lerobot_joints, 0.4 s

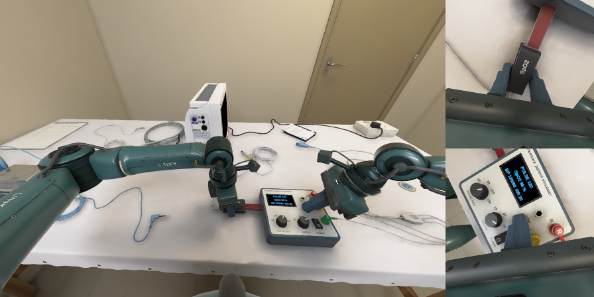R joints 107 75 -111 125 -75 59 -30, 379 -213 61, 12 46 -88, 97 -26 0, 0. L joints 81 21 -86 106 -99 84 2, 401 -5 16, 4 -15 -99, -99 -14 -1, 31. Torso joints 228. Base. Camera 117 5 424, 82 4 -57, 5 -100 0
{"right_j1.pos": 107.1, "right_j2.pos": 74.9, "right_j3.pos": -111.0, "right_j4.pos": 125.4, "right_j5.pos": -74.8, "right_j6.pos": 58.6, "right_j7.pos": -30.3, "right_grip.pos": 0, "left_j1.pos": 80.7, "left_j2.pos": 21.1, "left_j3.pos": -85.7, "left_j4.pos": 105.6, "left_j5.pos": -99.2, "left_j6.pos": 84.3, "left_j7.pos": 2.0, "left_grip.pos": 29, "t1.pos": 228.3, "forward.pos": 0.0, "left.pos": 0.0, "turn_left.pos": 0.0}

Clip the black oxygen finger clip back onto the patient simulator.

{"right_j1.pos": 106.5, "right_j2.pos": 74.6, "right_j3.pos": -111.4, "right_j4.pos": 125.2, "right_j5.pos": -75.2, "right_j6.pos": 58.1, "right_j7.pos": -30.3, "right_grip.pos": 0, "left_j1.pos": 80.6, "left_j2.pos": 20.7, "left_j3.pos": -85.4, "left_j4.pos": 105.3, "left_j5.pos": -99.2, "left_j6.pos": 83.8, "left_j7.pos": 2.0, "left_grip.pos": 18, "t1.pos": 228.0, "forward.pos": 0.0, "left.pos": -0.1, "turn_left.pos": 0.0}
